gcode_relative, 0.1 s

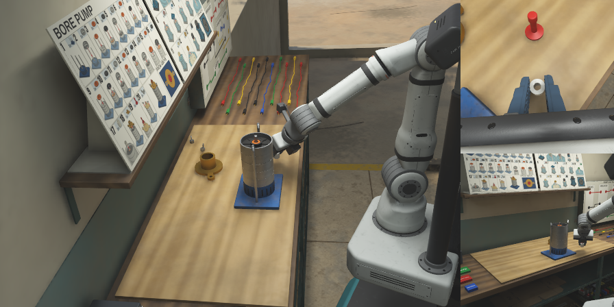R 445 77 56, 58 -28 -77, -44 -90 0, 19. Base. Camera -178 1280 871, 48 -71 -51, -86 -51 -9

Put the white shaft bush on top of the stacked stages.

G91 G1 X-6.6 Y3.6 Z20.2 A0.0 B0.0 C0.5 S0.3
